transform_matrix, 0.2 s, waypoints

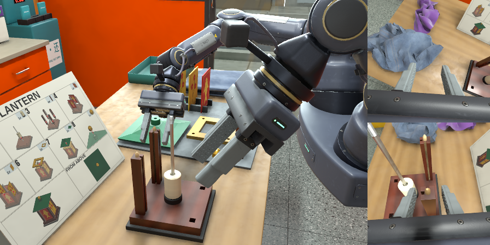R 552 105 165, 10 78 -61, 99 -13 0, 44. L 412 464 336, 63 12 -77, 18 -98 0, 44. Base. Camera 396 840 582, 10 -89 -45, -99 -11 -1
right matrix: 0.079 0.991 0.103 0.552 0.608 -0.130 0.783 0.105 0.790 0.001 -0.614 0.165; gripper: 0.044
left matrix: 0.755 0.179 0.631 0.412 0.136 -0.984 0.117 0.464 0.642 -0.003 -0.767 0.336; gripper: 0.044
base: 0.000 0.000 0.000

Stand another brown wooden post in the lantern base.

right matrix: 0.079 0.991 0.103 0.551 0.608 -0.130 0.783 0.104 0.790 0.001 -0.614 0.166
left matrix: 0.754 0.179 0.632 0.412 0.135 -0.984 0.117 0.464 0.643 -0.003 -0.766 0.336
